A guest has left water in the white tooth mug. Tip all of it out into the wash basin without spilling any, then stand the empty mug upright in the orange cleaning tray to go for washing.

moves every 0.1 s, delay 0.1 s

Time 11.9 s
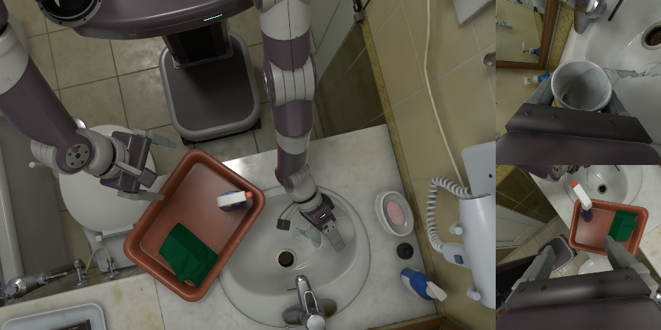C586 R456694263542590493477503403094e420591314 L550753222548550428468587538073e516668303

L500498501508508488500
L499498501508509487500
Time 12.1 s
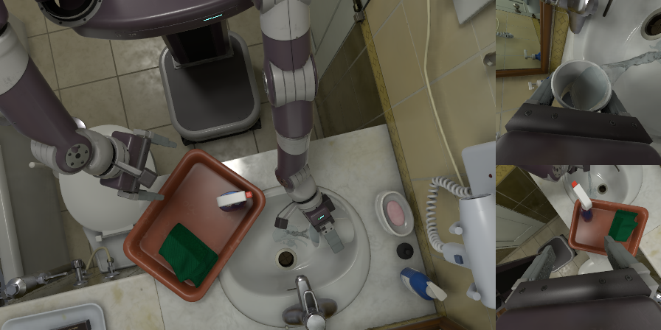C586 R456694263542590493477503403094e420591314 L550753222548550428478587545073e516667302

L499499502508509487500
L500498501509510486500
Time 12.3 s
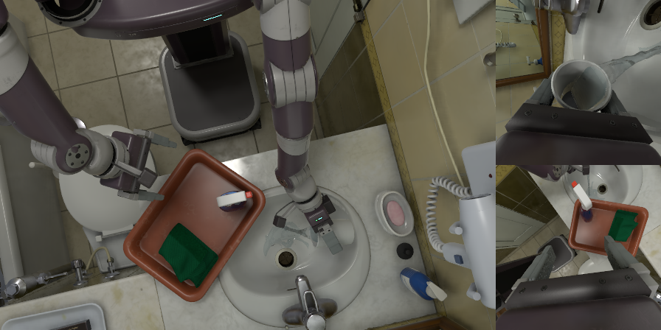C586 R456694263542590493477503403094e420591314 L550753222548550427489585551073e516667302

L500498501510510485500
L500499501512511483500
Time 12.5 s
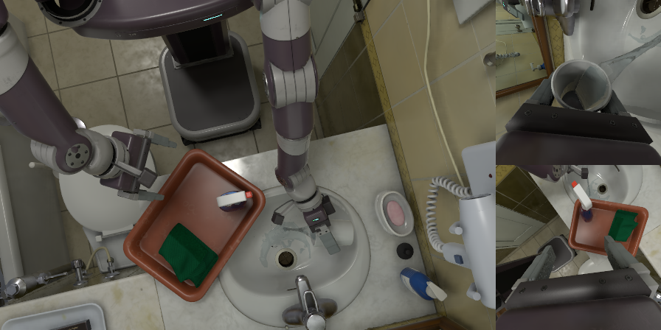C586 R456694263542590493477503403094e420591314 L550753222547549427501582557073e516667301

L499499502513512481500
L499498501512512482500
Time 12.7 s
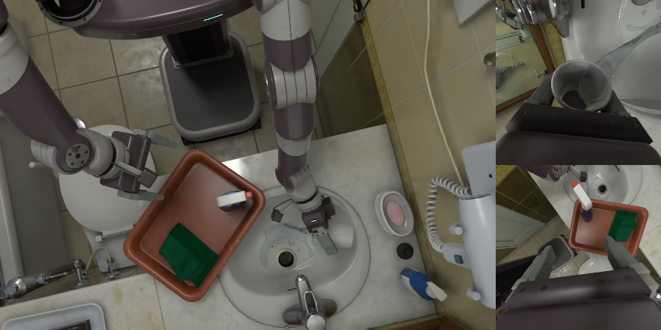C586 R456694263542590493477503403094e420591314 L550753222548550427516576563073e516666301

L499498501510511485500
L500499501507507490500
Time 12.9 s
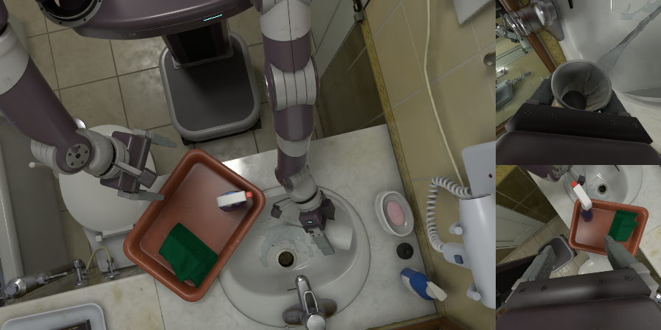C586 R456694263542590493477503403094e420591314 L550753222548550428532567567073e516666300

L500499501504504493500
hold
